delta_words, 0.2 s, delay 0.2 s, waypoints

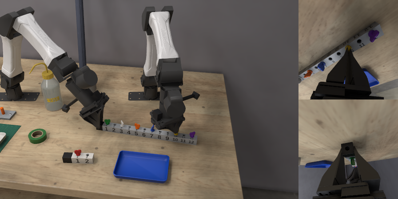R -185 690 834, 60 79 -14, 21 1 98, 25. L 106 668 775, -1 100 -2, 50 -1 -87, 3. Camera 710, 1 57 82, 100 -1 0

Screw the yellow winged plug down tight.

R near 1 close 10 L right 0 tipaway 0 open 30
